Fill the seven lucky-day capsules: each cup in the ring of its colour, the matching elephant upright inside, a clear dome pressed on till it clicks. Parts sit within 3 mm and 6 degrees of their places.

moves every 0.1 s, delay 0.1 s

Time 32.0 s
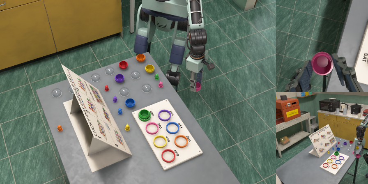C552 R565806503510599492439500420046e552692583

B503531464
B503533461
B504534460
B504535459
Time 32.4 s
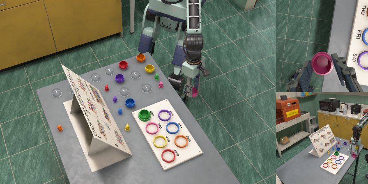C552 R559806493509599491430500428046e555692575

B504536457
B504538456
B504538455
B504538455
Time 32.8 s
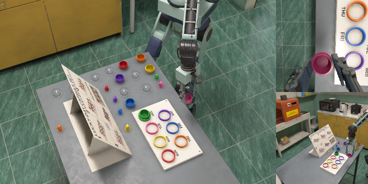C552 R551806484508599490421500438046e558692565

B504538456
B504539455
B504539455
B504537456
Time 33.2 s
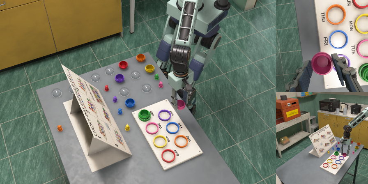C552 R541806475506599489414500450046e560692555

B503536457
B503535459
B503534461
B503533462
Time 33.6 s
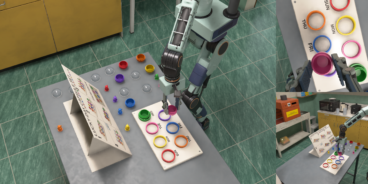C552 R533806470505599488408500460046e560692545

B503531463
B503529467
B503527469
B502524471
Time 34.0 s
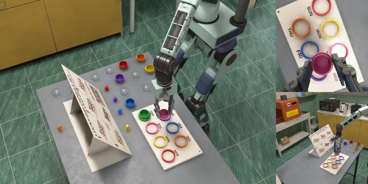C552 R524806465504599488405500470046e559692537

B502521474
B502519478
B501517481
B501514484
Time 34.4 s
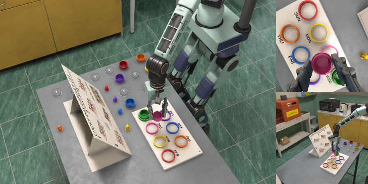C552 R516806462503599487402500478046e558692532

B501511488
B500507491
B500504494
hold
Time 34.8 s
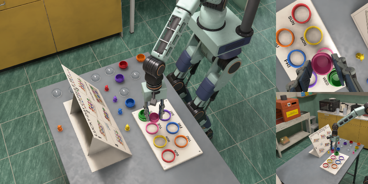C552 R514807461502599487402500481046e557692530

hold
hold
R500501500
R499508501
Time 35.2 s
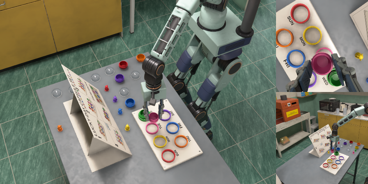C552 R514807461502599487402500481046e557692530

R499515503
R499521504
R499524503
R499528502
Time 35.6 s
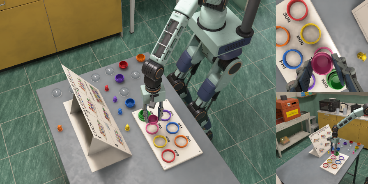C552 R513817463502599487402500481046e555695528

R499528502
R500524501
R500517500
R500511500
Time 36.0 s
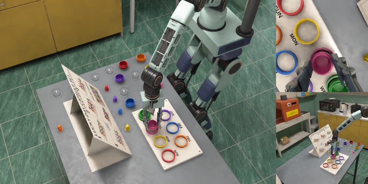C552 R513826463502599488402500481046e552701526

R500507500500501500500
R500505500
R500502500500500500514
hold
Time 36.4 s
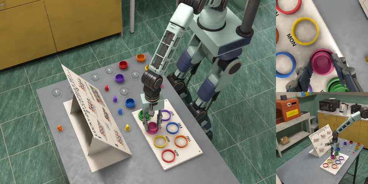C552 R513828463502599488402500481049e552702525

hold
hold
hold
hold
R500488500
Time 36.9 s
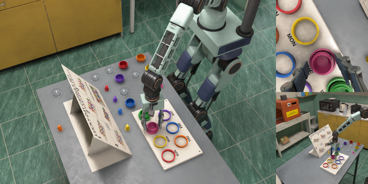C552 R513828463502599488402500481060e552702525

R498477503500502500500
R489477515501507501500
R480486528503512500508
R474496534504515500500
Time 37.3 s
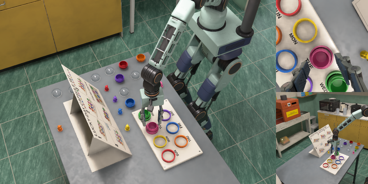C552 R510820468501599488401499489060e553696530

R472503538505517500500e495499504
R472503538505518500500e495500503
R473499537505517499500e493500505
R472499537504516499500
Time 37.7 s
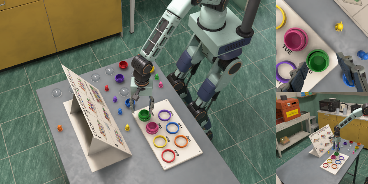C552 R498820484499600495401500515068e550695532

R473501535503514499500
R479502530503510500500
R485501521502506500500
R492501511
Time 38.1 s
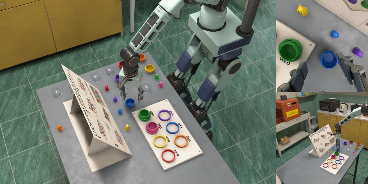C552 R487820499500600499406500534068e545695535

hold
hold
hold
R500512501
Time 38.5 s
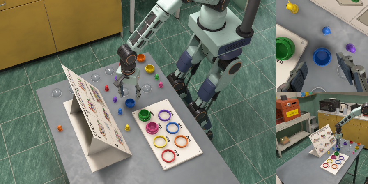C552 R486821500500600500406500534068e545696535

R501524501
R501524500
R500516500
R500510500
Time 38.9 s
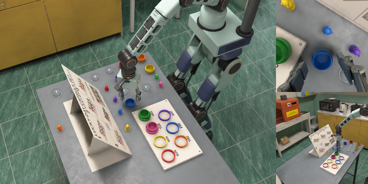C552 R486829500500600500406500534068e542700534

R500507500
R500504500
hold
hold
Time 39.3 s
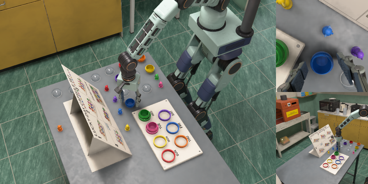C552 R486832501500600500406500534068e542702533

R500500500500500500473
hold
hold
hold
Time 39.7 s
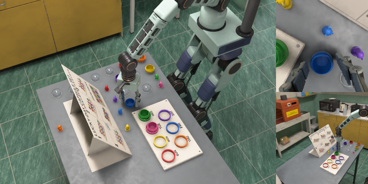C552 R486832501500600500406500534049e542702533

hold
hold
hold
R500500500500500500490
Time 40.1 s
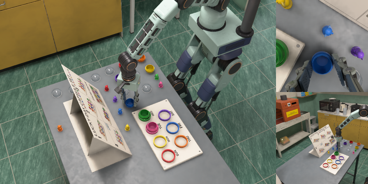C552 R486832501500600500406500534047e542702533

hold
hold
hold
hold
R500489500
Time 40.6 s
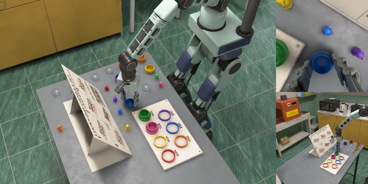C552 R486832501500600500406500534046e542702533

R502477499500500500504
R508468494
R516467488
R527476480e526486493
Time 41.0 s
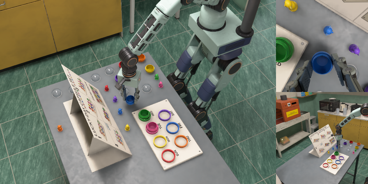C552 R489821499500600499406500534046e547694535

R536488473e528491488
R540497470501500500500
R540500471
R540500472
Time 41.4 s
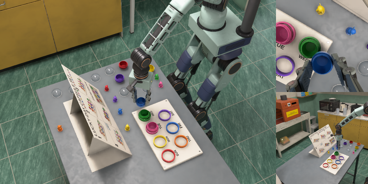C552 R505816487500600500406500534046e559691530

R539500471
R540500470
R540501471
R537501473
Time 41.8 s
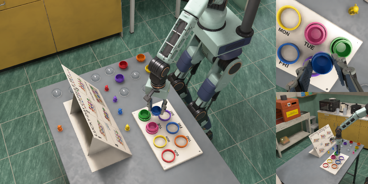C552 R522816474500600500406500534046e569692525

R533501476
R526501481
R519501486
R510501493
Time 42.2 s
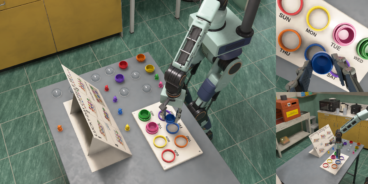C552 R536817464500600500406500534046e575693522

hold
hold
hold
R500514499
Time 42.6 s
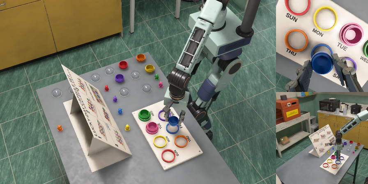C552 R537817463500600500406500534046e575693521

R499527498
R499527498
R499517499e501511493
R500511501e502507495
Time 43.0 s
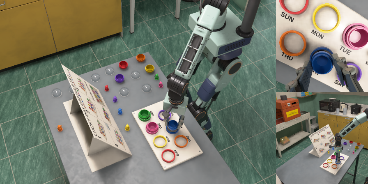C552 R537827462500600500406500534046e574700517

R500508501
R500505500
R500503500500500500513
hold
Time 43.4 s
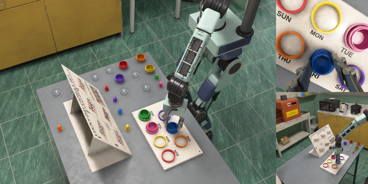C552 R537829462500600500406500534046e574701517

hold
hold
hold
hold
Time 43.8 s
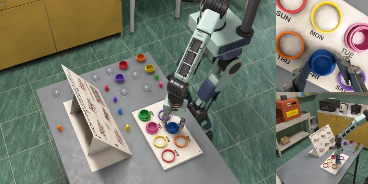C552 R537829462500600500406500534060e573701517

R500487501
R499475504
R495474519500502500500
R491482536500503500508
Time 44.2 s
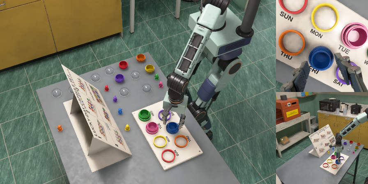C552 R535821468500600500407500536060e574694521

R488492547500503500500
R487500552501503500500
R486504553501504500500
R486504552501505500500
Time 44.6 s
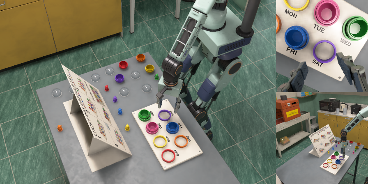C552 R529820491499600499409500541068e570685531

R486502552501505500500
R487500553501505500500e490487520
R487498553501505500500e490487521
R486498553500505500500e489489522
